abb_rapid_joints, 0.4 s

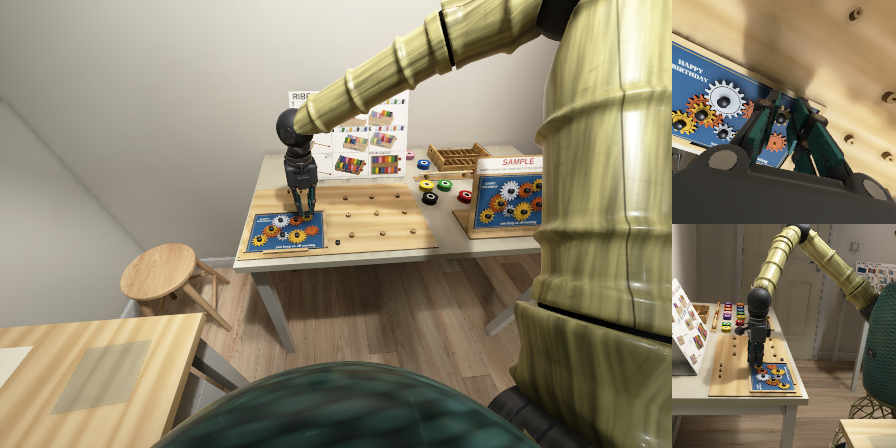R joints 133 20 46 109 -54 -59 59, 673 -24 849, -1 -1 -100, 6 -100 1, 20. Torso joints 448. Camera 131 -16 1299, 70 -13 -70, -19 -98 0
MoveAbsJ [132.9,20.5,46.0,108.9,-54.4,-58.8,58.7], vmax, fine, tool0;
g_MoveTo 19.8;
Set_torso [447.8];

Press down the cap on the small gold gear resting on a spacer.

g_MoveTo 0.0;
